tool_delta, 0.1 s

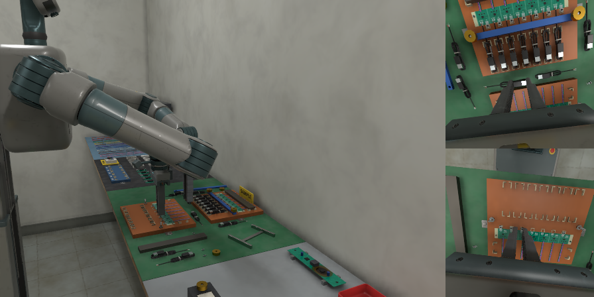R -227 519 1215, 0 100 0, -37 0 93, 13. L -136 512 1342, 1 100 -1, 38 -1 -92, 33. Base. Camera 565, 0 22 98, 100 -1 0

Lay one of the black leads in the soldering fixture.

R484474496500500530505 L499501479500500500467 B500500500
